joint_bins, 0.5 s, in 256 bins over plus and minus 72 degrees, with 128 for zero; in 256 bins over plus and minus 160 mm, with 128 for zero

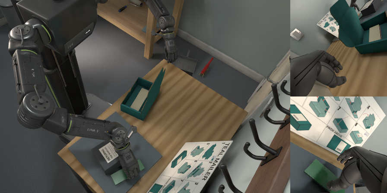R joints 89 43 -123 84 48 -49 94, 615 -295 906, 0 0 -100, 90 -43 0, 58, tips 13 4 105, 18 75 105, 4 75 105, -10 76 102, -23 77 91. L joints 13 77 -32 112 84 -35 -19, 460 304 950, 11 -9 -99, -76 64 -14, 18, tips 13 -24 105, 17 -54 105, 4 -54 105, -10 -55 102, -23 -57 92. Torso joints 798. Base. Camera 759 -546 1868, -25 51 -83, 85 52 7

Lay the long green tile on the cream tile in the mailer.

117 122 127 116 122 135 135 185 128 128 128 128 128 128 128 128 128 128 128 128 128 128 128 128 128 128 128 128 128 128 55 128 128 128 128 128 128 128 128 128 128 128 128 128 128 128 128 128 128 128
